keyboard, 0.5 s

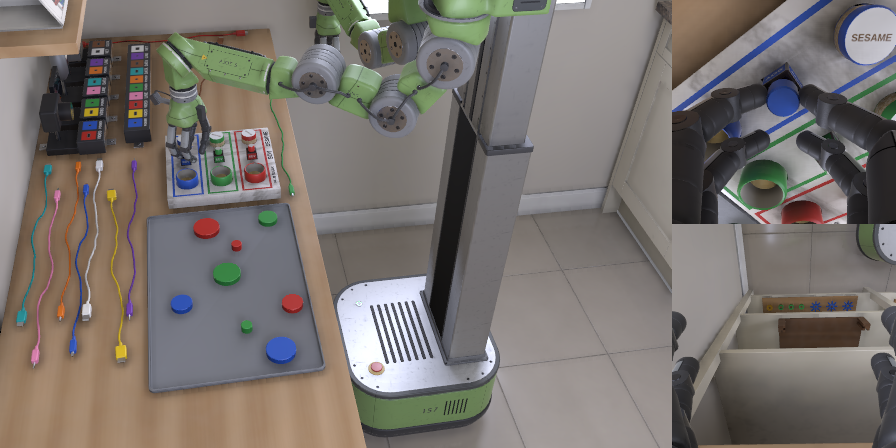R 5 1161 2058, 0 100 0, 17 0 -98, 126, tips 18 -74 147, 18 74 147, -18 74 147, -18 -74 147. L -309 1089 1484, 0 100 0, 43 0 90, 19, tips 19 17 147, 18 -19 147, -18 -18 147, -18 18 147. Base. Camera 1157, 2 66 75, 100 -3 0

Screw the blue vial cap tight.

L> a10 s10 e46 x19 thumb 0 -10 -4 index 0 14 -7 middle 0 13 -6 ring 0 -13 -6
